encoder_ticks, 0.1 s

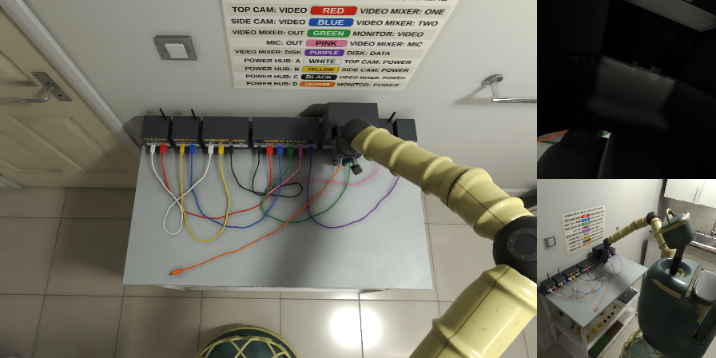R joints 126 38 25 96 -66 -45 38, 813 -365 45, 15 -1 -99, -5 -100 0, 17. Torso joints 612. Base. Camera 371 -115 1119, 33 -1 -94, -4 -100 0
3480,2483,2336,3137,1295,1537,2476,17,612,0,0,2048

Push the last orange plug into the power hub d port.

3485,2483,2334,3142,1294,1539,2479,26,612,0,0,2048
